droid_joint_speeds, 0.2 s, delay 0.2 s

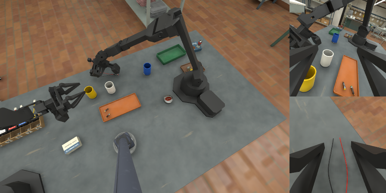R joints 45 32 92 23 17 151, 460 -43 23, 37 52 -77, 81 -58 -1, 45. L joints 48 8 130 128 52 47, 274 42 168, 6 -99 -13, -96 -9 25, 66. Camera -108 -35 648, 37 -25 -89, -56 -83 0

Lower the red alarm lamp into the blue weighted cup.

[0.00, 0.03, 0.02, 0.08, -0.08, -0.05, 0.32, 0.00, 0.00, 0.00, 0.00, 0.00, 0.00, 0.00]
